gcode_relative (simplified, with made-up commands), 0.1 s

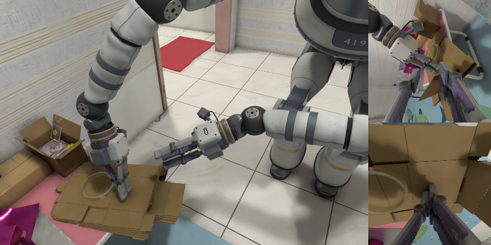R 549 -386 294, 20 31 -93, -40 89 21, 0. L 451 -311 366, 59 -73 -35, -47 4 -88, 36. Camera 767 -23 817, -63 -45 -63, -53 84 -7

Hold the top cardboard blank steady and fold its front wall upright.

T2 G91 G1 X2.3 Y-5.7 Z1.7
